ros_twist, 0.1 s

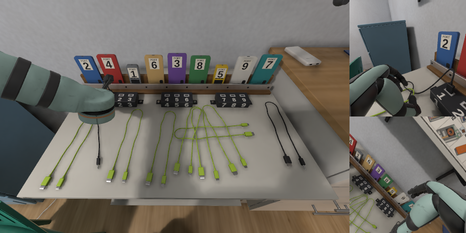R 495 -190 397, 0 0 -100, 100 0 0, 81, tips 13 -10 103, 18 89 104, 3 90 105. L 590 276 69, 62 1 -79, -4 -100 -4, 15, tips 15 -20 90, 14 -59 92, 5 -37 59. Base. Head 0 33. Camera 239 -1 434, 63 0 -77, 0 -100 0

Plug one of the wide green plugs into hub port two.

right_twist: {linear: {x: 0.004, y: 0.001, z: -0.002}, angular: {x: 0.00, y: 0.00, z: 0.00}}
right_gripper: {position: 0.081}
right_thumb: {thumb_x: 0.000, thumb_y: 0.000, thumb_z: 0.000}
right_index: {index_x: 0.000, index_y: 0.000, index_z: 0.000}
right_middle: {middle_x: 0.000, middle_y: 0.000, middle_z: 0.000}
left_twist: {linear: {x: -0.186, y: 0.070, z: 0.067}, angular: {x: 0.01, y: 1.03, z: -0.01}}
left_gripper: {position: 0.016}
left_thumb: {thumb_x: 0.000, thumb_y: 0.000, thumb_z: 0.000}
left_index: {index_x: 0.000, index_y: 0.000, index_z: 0.000}
left_middle: {middle_x: 0.000, middle_y: 0.000, middle_z: 0.000}
cmd_vel: {linear: {x: 0.000, y: 0.000}, angular: {z: 0.00}}
head: {pan: 0.00, tilt: 0.00}
